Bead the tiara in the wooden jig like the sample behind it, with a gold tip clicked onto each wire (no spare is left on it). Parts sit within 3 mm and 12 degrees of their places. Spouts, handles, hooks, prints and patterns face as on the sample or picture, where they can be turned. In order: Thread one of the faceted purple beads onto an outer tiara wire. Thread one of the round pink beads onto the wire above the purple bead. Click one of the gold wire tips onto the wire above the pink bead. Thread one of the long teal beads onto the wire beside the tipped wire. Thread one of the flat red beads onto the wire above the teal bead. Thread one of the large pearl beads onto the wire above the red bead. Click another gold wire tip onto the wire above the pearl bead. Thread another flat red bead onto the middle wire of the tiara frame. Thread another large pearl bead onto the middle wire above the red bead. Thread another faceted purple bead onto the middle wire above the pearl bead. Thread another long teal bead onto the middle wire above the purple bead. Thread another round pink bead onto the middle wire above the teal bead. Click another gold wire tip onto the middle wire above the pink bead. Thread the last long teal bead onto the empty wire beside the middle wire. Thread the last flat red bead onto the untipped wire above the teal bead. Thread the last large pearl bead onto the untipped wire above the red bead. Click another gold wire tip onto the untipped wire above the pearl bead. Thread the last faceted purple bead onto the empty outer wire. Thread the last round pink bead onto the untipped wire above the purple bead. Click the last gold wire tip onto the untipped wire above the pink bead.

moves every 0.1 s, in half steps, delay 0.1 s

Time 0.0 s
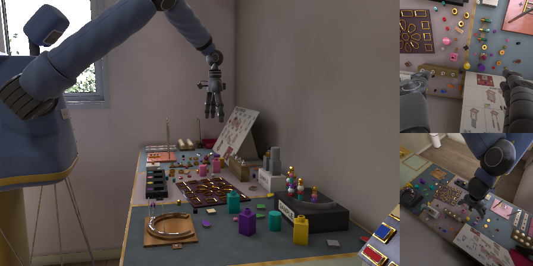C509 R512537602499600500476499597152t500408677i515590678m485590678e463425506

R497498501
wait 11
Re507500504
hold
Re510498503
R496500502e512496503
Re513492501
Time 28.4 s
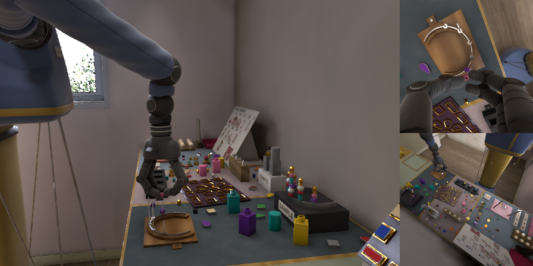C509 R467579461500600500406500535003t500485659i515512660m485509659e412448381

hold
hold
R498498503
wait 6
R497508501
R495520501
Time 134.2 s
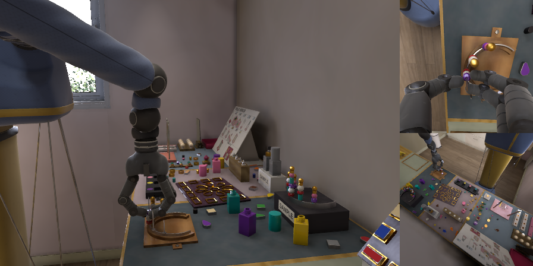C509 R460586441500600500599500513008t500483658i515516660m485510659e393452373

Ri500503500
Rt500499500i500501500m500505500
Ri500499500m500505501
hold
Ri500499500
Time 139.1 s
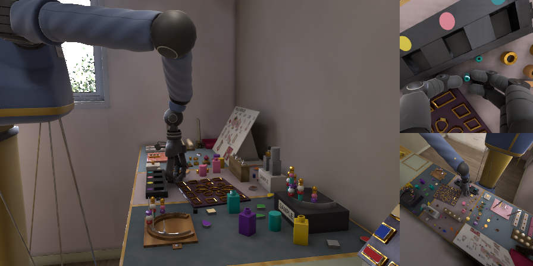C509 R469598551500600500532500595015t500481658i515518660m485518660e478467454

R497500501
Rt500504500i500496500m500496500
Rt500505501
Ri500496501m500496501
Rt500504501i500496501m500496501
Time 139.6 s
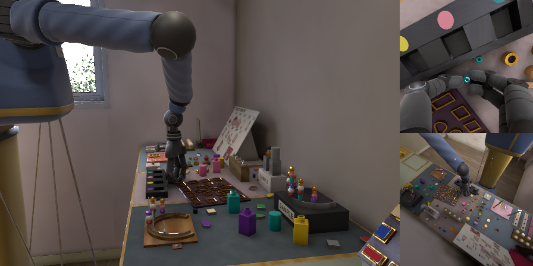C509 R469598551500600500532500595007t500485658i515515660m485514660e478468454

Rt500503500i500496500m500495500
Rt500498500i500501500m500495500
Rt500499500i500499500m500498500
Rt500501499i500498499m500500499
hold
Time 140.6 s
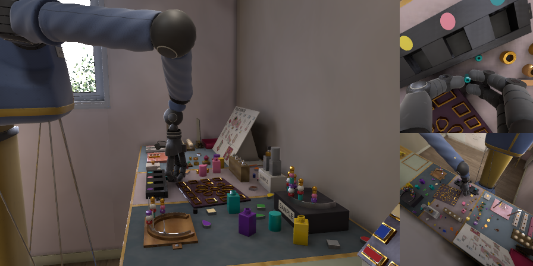C509 R469595550500600500532500595003t500486658i515514660m485510659e477466453

R495456465500510500500
R492454439499518502500
R491458418500522500500
R489464405500524500500e444474402
R489470398499526502500e437472398
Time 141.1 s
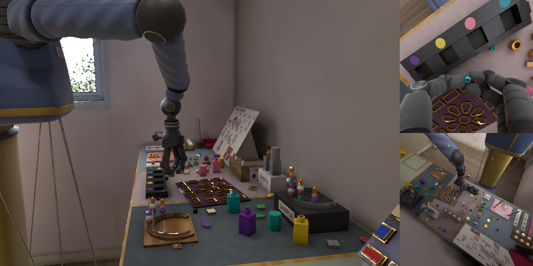C509 R467584533501600501547499588003t500486658i515514660m485510659e469458434

R490472399497526501500
R488476400498526499500
R489476398500526500500
R490476396499526502500e410486405
R489476398499526502500e410482416
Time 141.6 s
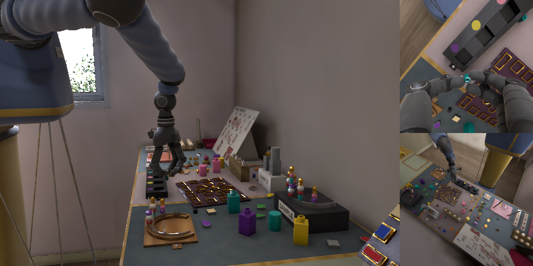C509 R465578504500600501567499574003t500486658i515514660m485510659e447453407

R488476400498526499500e405484418
R489476398498524499500
R489476398498524499500
R489478398500526500500
R490478399499526502500
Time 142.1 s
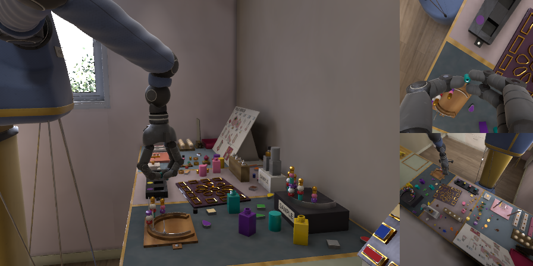C509 R463572476501600501583499556003t500486658i515514660m485510659e420450385

R490478399497526501500
R490478403498526499500
R488482407498526499500
R489486412500524500500
R490492422500522500500
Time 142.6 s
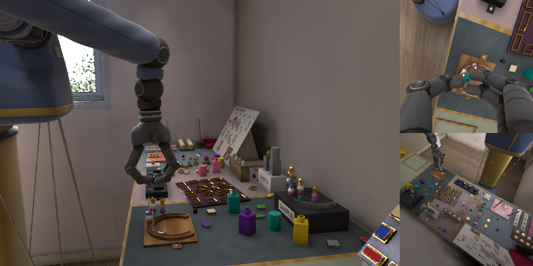C509 R461568450501600501594499534003t500486658i515514660m485510659e394450373

R492500444497518501500
R496506467497512501500
R500504488498506499500
hold
R497496501
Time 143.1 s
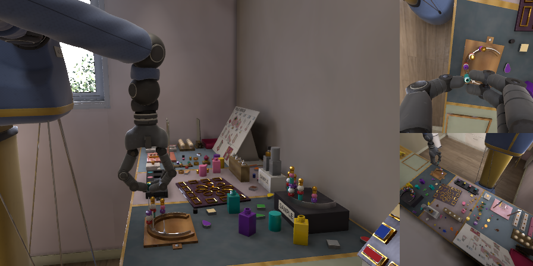C509 R461569441500600500597500525003t500486658i515514660m485510659e387450371

hold
hold
hold
hold
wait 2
R496508502
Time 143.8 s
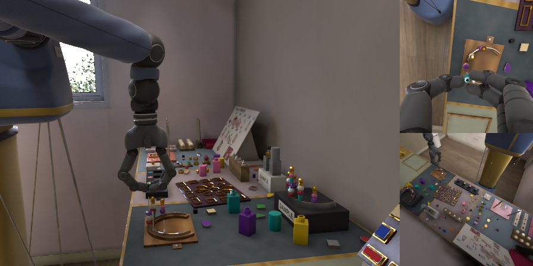C509 R460569441500600500597500525003t500486658i515514660m485510659e387450371

R496520502
R497522501
R497518501
R496516502
R496516502
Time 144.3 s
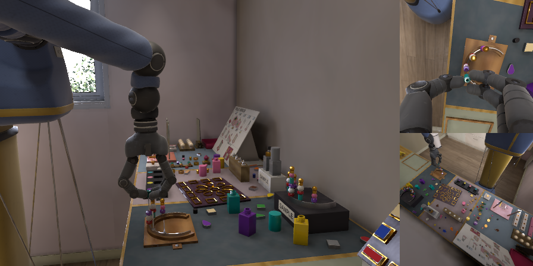C509 R460575441500600500597500525003t500486658i515514660m485510659e389450372

R498524503
R497532501
R497530501
R497522501t500501500
R497510501t500501500i500499500
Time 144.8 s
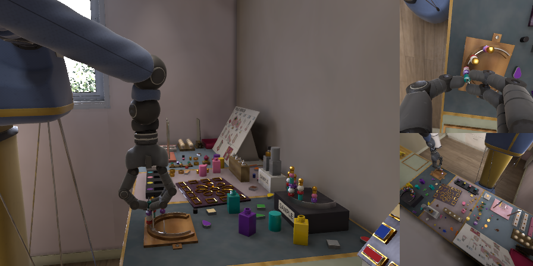C509 R460582441500600500597500525003t500486658i515514660m485510659e391451373

Rt500499500i500501500m500501500
Rt500498500i500502500m500503500
Rt500497500i500503500
hold
Ri500501500m500503500
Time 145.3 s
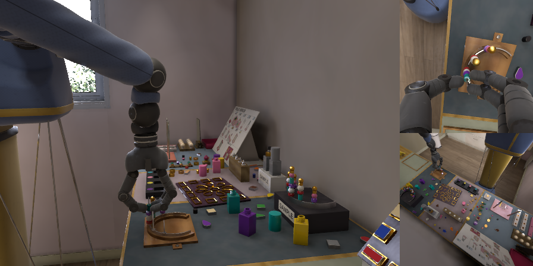C509 R460583441500600500597500525009t500483658i515516660m485513659e391451373

Rm500503501
hold
hold
R498482503t500497500i500503500m500504500
R498466503
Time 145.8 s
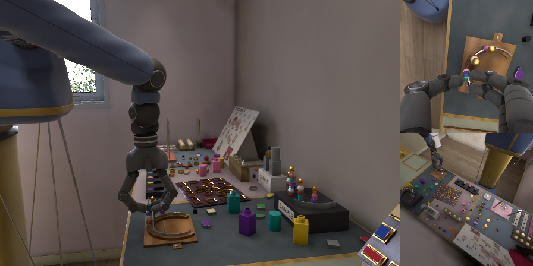C509 R460582441501600500597500525012t500482658i515517660m485516660e391451372

R497448501i500502500
R498436503
R501436514500496500500
R506446529500492500500
R511468548499486502500
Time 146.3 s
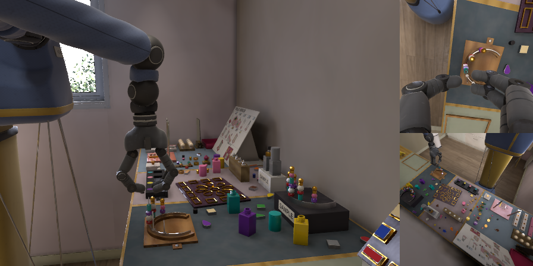C509 R461567444501600500596499528016t500480658i515519660m485519660e388450372

R514490562499482502500
R517500569499476502500
R516500568500470500500
R513498568500466500500
R511498567500464500500
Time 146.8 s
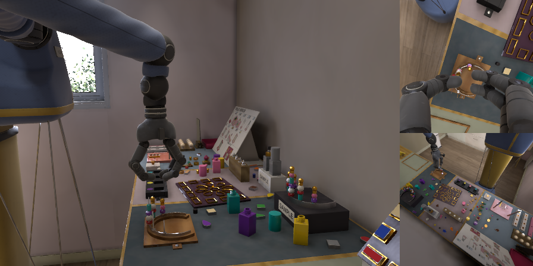C509 R465566461500600499587500550016t500480658i515519660m485519660e406451378

R513500568500464500500
R516500568500464500500
R516500570500464500500
R515500569500464500500
R516500568500464500500
